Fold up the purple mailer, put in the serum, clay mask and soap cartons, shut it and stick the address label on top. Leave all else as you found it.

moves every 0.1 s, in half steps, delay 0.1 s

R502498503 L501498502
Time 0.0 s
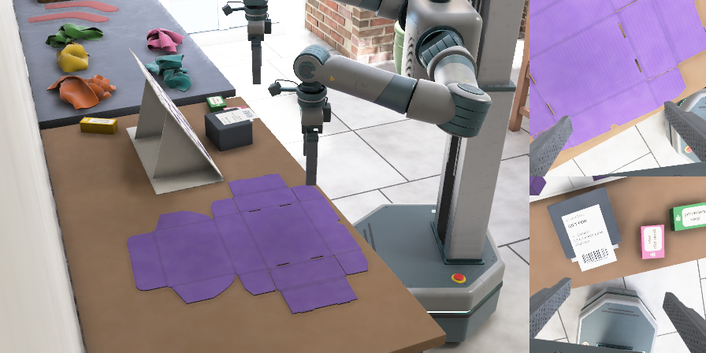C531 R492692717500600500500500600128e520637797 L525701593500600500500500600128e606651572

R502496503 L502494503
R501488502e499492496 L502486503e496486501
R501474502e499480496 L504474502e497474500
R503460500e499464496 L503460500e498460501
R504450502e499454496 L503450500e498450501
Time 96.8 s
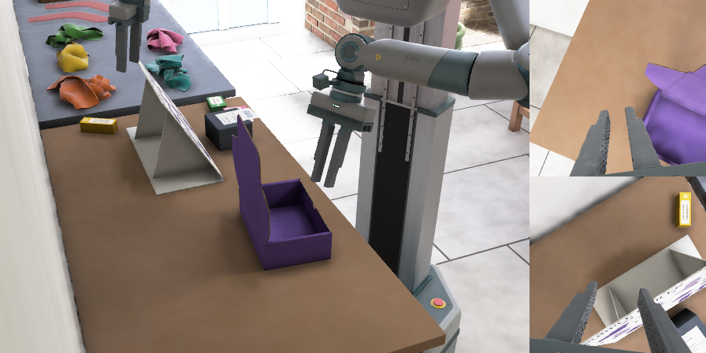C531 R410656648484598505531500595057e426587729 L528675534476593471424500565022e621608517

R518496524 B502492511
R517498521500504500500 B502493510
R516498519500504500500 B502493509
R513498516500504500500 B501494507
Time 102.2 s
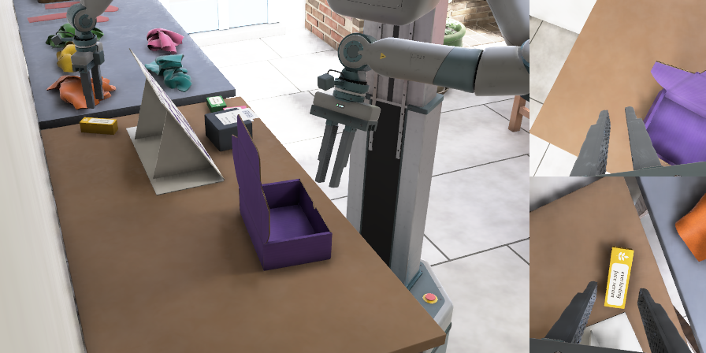C531 R366717714501600500517500599057e424593740 L530675534477593470420500560022e624608522

R500578500
R503566502
R504558501
R503552502
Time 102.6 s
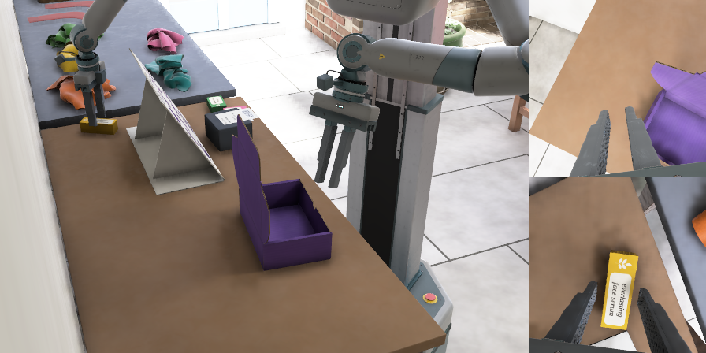C531 R365729714500600500518500598057e424601734 L530675534477593470420500560022e624608522

R503536500
hold
R501502498
R502496501502500501497
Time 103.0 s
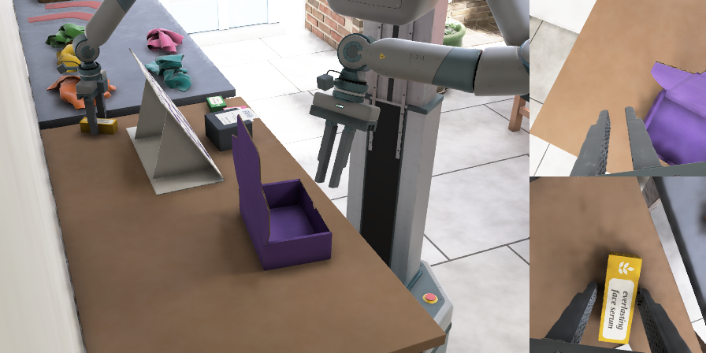C531 R365735714500600500518500598057e424607730 L530675534477593470420500560022e624608522

R503496502
R504496501500500500497
R502496501500500500497
R502498501500500500497
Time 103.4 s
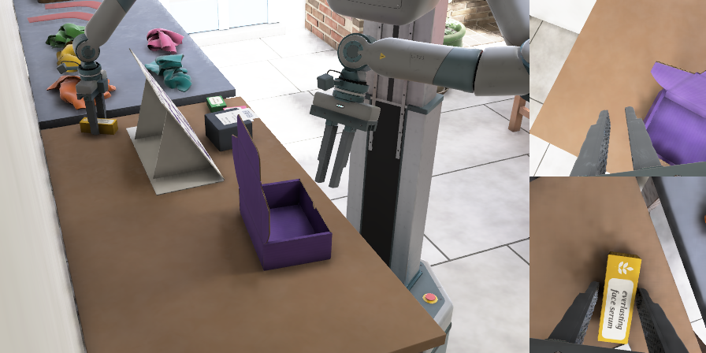C531 R366735714500600500518500598051e424607730 L530675534477593470420500560022e624608522

R503498500500500500497
R503498500499500502497
R503496500499500502497
R502496501500500500497
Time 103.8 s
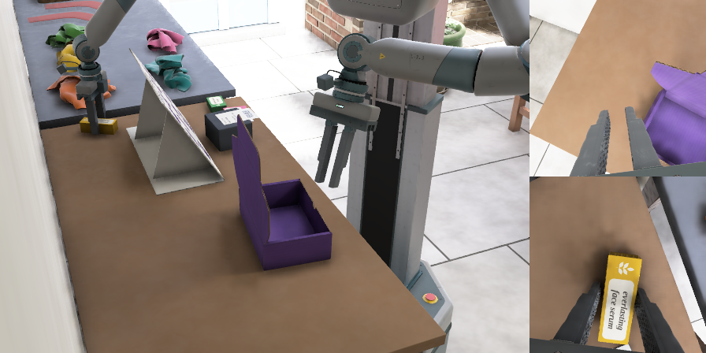C531 R365735714500600500518500598045e424607730 L530675534477593470420500560022e624608522

R502496501500500500497
R503496500500500500497
R503496500500500500497
R504496501500500500497
